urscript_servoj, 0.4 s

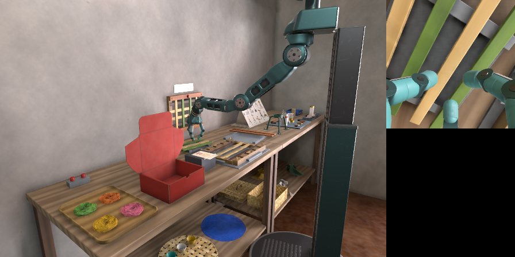R joints 9 42 52 -14 -56 -158, 657 -110 71, 0 0 -100, -89 45 -1, 35, tips 0 -26 152, 22 13 153, -22 13 152. Torso joints 713. Base. Camera 32 1280 492, 40 -89 -23, -91 -41 -3
servoj([0.1499, 0.7368, 0.9026, -0.2488, -0.9764, -2.7535])
rq_move(195)
set_thumb([0.000, -0.026, 0.152])
set_index([0.022, 0.013, 0.153])
set_middle([-0.022, 0.013, 0.152])
set_torso([0.713])
set_base([0.000, 0.000, 0.0000])

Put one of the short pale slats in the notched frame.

servoj([0.1513, 0.7635, 0.7545, -0.2668, -0.8667, -2.7195])
rq_move(194)
set_middle([-0.023, 0.013, 0.153])
set_base([0.000, 0.000, 0.0003])
